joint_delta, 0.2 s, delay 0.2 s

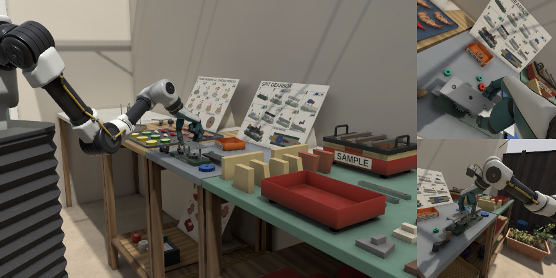R joints 29 11 87 -10 -84 33, 564 -366 72, 1 0 -100, 79 -61 0, 39, tips 15 19 124, 24 72 126, 6 73 125, -10 43 56, -22 41 51. Torso joints 377. Base. Camera -783 -1009 386, 90 38 -20, 38 -92 -1

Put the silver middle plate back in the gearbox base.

R501500496500502500485t502517496i499490498m500491498r500500500l500500501 B500500500
